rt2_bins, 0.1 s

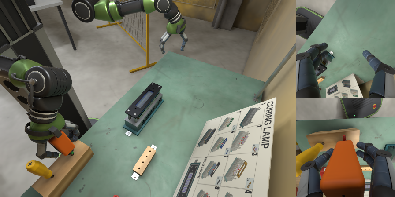R 230 -308 146, 1 1 -100, 30 95 1, 53, tips 0 -36 145, 12 35 146, -12 34 146. L 524 266 207, -1 -1 -100, 93 37 -2, 87, tips 0 53 146, 12 -52 147, -12 -51 146. Base. Camera 543 -471 622, -13 66 -74, 98 20 1

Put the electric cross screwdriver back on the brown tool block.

0 128 128 143 128 128 128 146 128 128 128 128 128 128 128 128 128 128 128 128 128 128 128 77 128 128 128 128 128 128 128 128 128 128 128 128
